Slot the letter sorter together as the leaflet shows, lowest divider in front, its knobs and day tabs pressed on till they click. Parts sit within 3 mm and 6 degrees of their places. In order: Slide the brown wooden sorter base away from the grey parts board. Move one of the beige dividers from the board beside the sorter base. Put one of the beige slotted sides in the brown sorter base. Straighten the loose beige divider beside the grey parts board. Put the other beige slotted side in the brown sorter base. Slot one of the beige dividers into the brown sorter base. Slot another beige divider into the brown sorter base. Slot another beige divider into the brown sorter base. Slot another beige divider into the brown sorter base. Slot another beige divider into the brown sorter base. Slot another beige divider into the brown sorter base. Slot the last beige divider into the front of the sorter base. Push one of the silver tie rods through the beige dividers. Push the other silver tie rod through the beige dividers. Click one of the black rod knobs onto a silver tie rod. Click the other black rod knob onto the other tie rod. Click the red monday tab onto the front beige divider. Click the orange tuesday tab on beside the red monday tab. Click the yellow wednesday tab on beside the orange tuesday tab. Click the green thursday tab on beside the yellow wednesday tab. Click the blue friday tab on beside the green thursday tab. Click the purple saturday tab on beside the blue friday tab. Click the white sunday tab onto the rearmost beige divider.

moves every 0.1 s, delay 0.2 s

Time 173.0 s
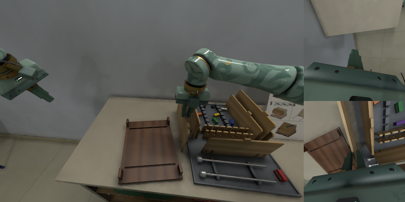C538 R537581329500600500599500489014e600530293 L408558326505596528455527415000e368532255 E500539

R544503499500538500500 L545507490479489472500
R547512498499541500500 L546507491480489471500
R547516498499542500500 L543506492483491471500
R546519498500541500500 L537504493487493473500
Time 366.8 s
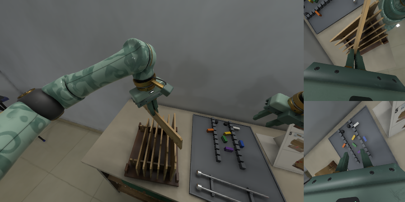C538 R612582321500594534577522440036e639539236 L499574325521598501412520458005e422550303 E500539

L461520506500531502500
R500499499 L468526504500527505500
L482532502501519508500e497509496
L497537500501510511500
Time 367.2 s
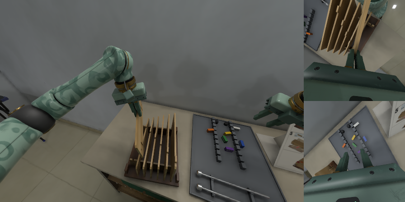C538 R612582321500594534577522440036e639538235 L484580327521598492402520498005e415556300 E500539

L507536498502503512500
L509531497502500509500
L508524498501499506500
L505518498500500504500
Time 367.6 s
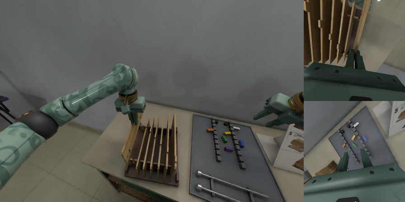C538 R612582321500594534577522440036e639538236 L481595327505599490401506516005e418561299 E500539

L504511499
L502504499500500501500
hold
hold
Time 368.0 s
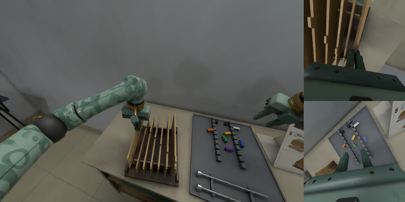C538 R612582321500594534577522440036e638538236 L483603327498600490401500516005e422565299 E500539

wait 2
L500500500
L500502499501500500500
L499504498501500499500
L499504497501500499500
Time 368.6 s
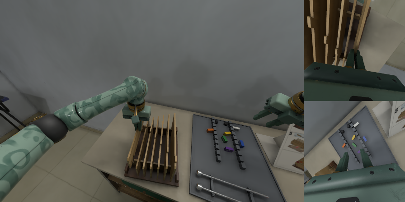C538 R612582321500594534577522440036e639538236 L483603327498600491401499515005e422565299 E500539

L499504498
L500505499
L500505499
L500505499
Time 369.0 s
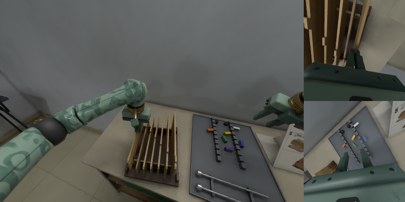C538 R612582321500594534577522440036e639538236 L483605326499600492401500515005e421567299 E500539

L500505500
L500505500500500500500
L500505499
L500505499
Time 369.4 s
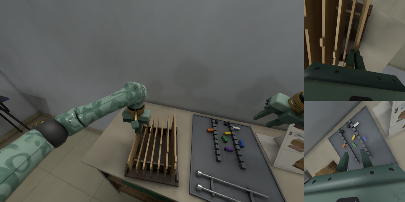C538 R612582321500594534577522440036e639538236 L483608326499600492401500515005e422569298 E500539

L500505500
L500505500
L500505499
L500505499
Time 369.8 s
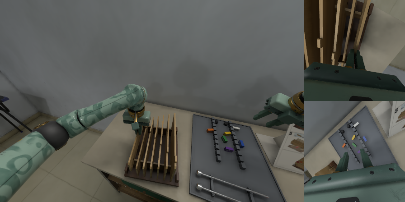C538 R612582321500594534577522440036e639538236 L483610326499600492401500515005e422571297 E500539

L500505499
L500505500
L500505500
L500505500e502508497
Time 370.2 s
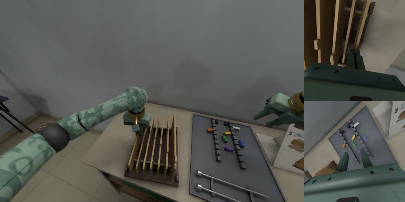C538 R612582321500594534577522440036e639538236 L483613326499600492401500515005e422572296 E500539

L500505499
L499505499
L499505500
L500505500
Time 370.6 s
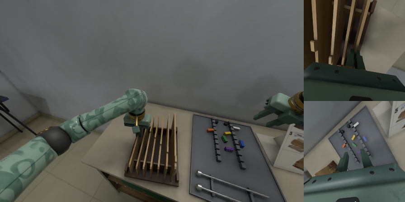C538 R612582321500594534577522440036e639538236 L483615326499600492401500516005e423575295 E500539

L500505500
L500505499
L500505499
L500505500
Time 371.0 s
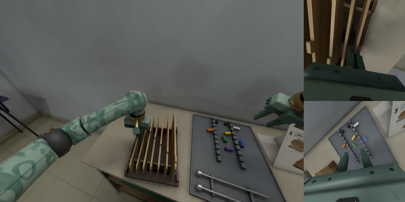C538 R612582321500594534577522440036e639538235 L483617326499600492401500515005e423577294 E500539

L500505500
L500504499
L500503499
hold
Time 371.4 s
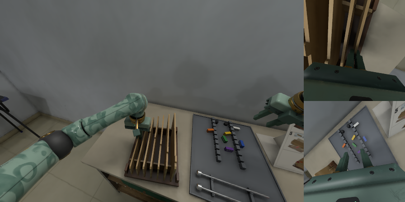C538 R612582321500594534577522440036e639538236 L483620326498600492401500515005e424578293 E500539

hold
hold
L500500500500500500510
L500500500500500500509
hold
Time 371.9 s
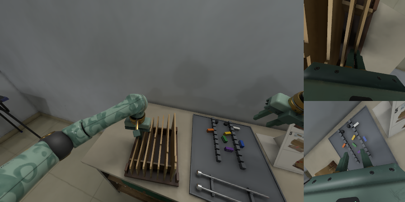C538 R612582321500594534577522440036e639538236 L483620326498600492401500515010e424579293 E500539

hold
L500497499
L499491499
L500481499
L502470499500498500500
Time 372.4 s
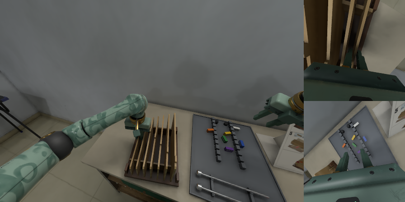C538 R612582321500594534577522440036e639538236 L483620326498600492401500515014e424579293 E500539

L511461498499491500500
L524457497498481500500
L537458495496472500500
L544464493495465499500e530465514
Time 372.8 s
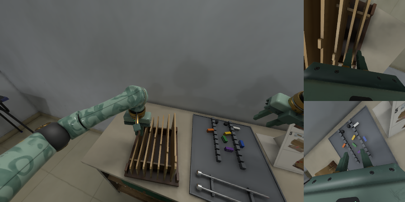C538 R612582321500594534577522440036e639538236 L485609326499600492401500510014e423570298 E500539

L548468493496462499500e533471510
L549471493496461498500
L548476493496463497500
L542482494497468497500
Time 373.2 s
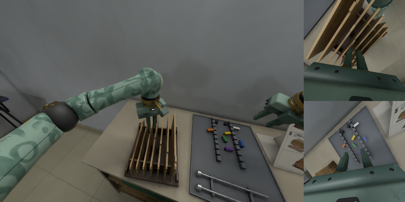C538 R612582321500594534577522440036e639538236 L502594324504599487406500465014e434555304 E500539

L532491496498475498500
L518500498499485498500
L508505499500493499500
hold
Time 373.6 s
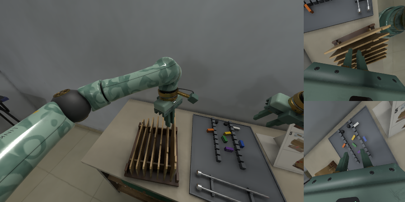C538 R612582321500594534577522440036e638538236 L520586322513598487432499426014e446546305 E500539

hold
hold
hold
hold
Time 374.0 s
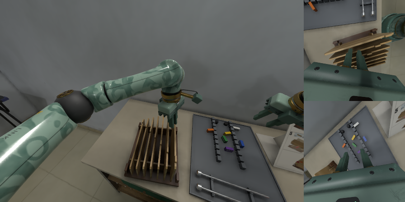C538 R612582321500594534577522440036e639538236 L522587322515598488437500422014e447547305 E500539

L499500499
hold
hold
L499499500
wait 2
B496497498
B488492495
B480486491
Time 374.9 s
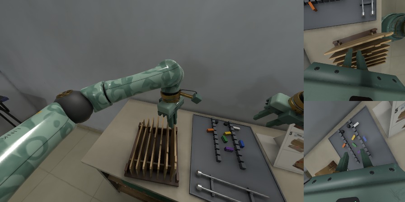C538 R612582321500594534577522440036e639538236 L521587321515598488437500422014e446547305 E500539

B473481488
B467477485
B463475484
B462474484
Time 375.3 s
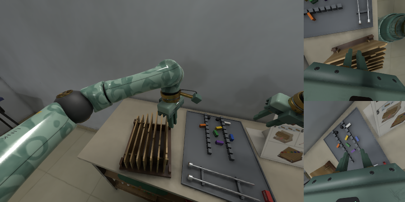C538 R612582321500594534577521440036e637538238 L521587321515598488437500422014e445547306 E500539

B464475484
B467477485
L500500500 B472481487
B479485490
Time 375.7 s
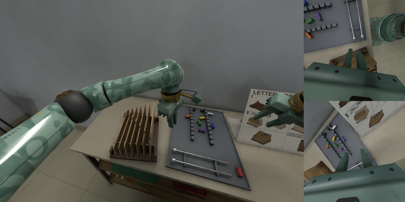C538 R612582321500594534577522440036e637538238 L521587322515598488437500422014e444547307 E500539

B487491494
hold
hold
hold
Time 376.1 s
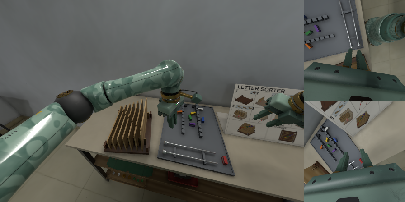C538 R612582321500594534577522440036e638539236 L521587322514598488437500422014e446547306 E500539

hold
hold
R496498503500500500504 L503504499500498500514
R490497509 L506512499500495499500
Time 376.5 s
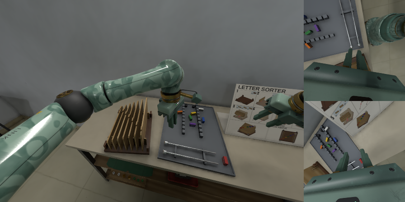C538 R612582321500594534577522440036e638538236 L521587321515598488437500422014e446547305 E500539

R482494518 L512523498499491499500
R475492524 L517532498499487499500
R471490528 L523542498499483498500
R472490528 L526547497499481497500
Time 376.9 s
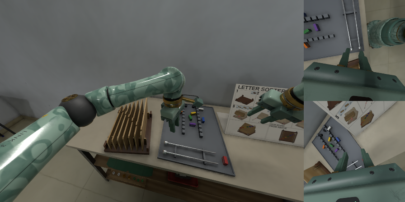C538 R607581326500594534577522440040e638537241 L525594321516598488444499417028e448551305 E500539

R478492521 L525545497500481497500
R486495513 L522539497500483498500
R494498505 L516527498500488498500
R498499501 L509517499500493499500
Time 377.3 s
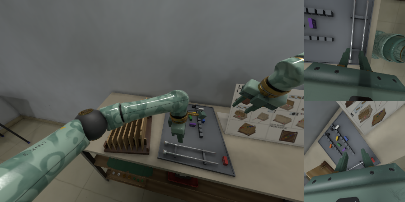C538 R597577336500594534577521440040e634534255 L535613320522597492468500405028e454562301 E500539

L504507500
hold
hold
hold
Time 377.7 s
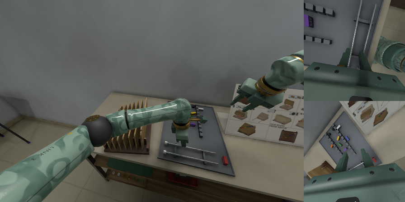C538 R596577337500594534577522440040e633534257 L539619320523597494476500403028e458566299 E500539

L498505501501499500500
L497511502
L496518504500499500500
L496523505500498501500
L499523503
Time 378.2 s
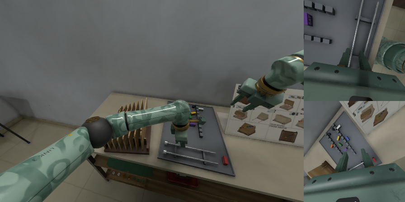C538 R596577337500594534577522440040e633534257 L538622321523597495477500403028e458567298 E500539

L502519501
L502515499
L502512499
hold
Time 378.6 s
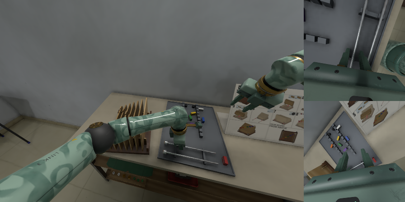C538 R596577337500594534577522440040e633534257 L538631322522597495478500402028e459572296 E500539

L501502499
hold
L500499500500500500472
L500499500
hold
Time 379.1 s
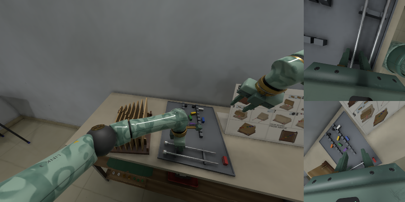C538 R596577337500594534577522440040e633534257 L538634322522597495478500402028e460573295 E500539

hold
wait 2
L500493500
L499484500
L499469500
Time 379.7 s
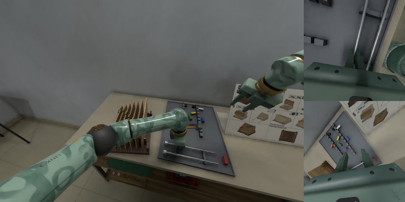C538 R596577337500594534577522440040e633534257 L538634322522597495478500402007e460573295 E500539

L499456499
L500444499
L498438500
L489439502500499500500
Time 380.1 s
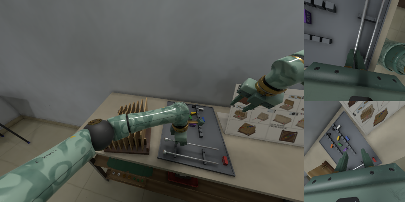C538 R596577337500594534577522440040e633534257 L538622322522597496479500402007e459568298 E500539

L477443504
L460455507499498500500
L448469510499497500500
L440482511499496500500
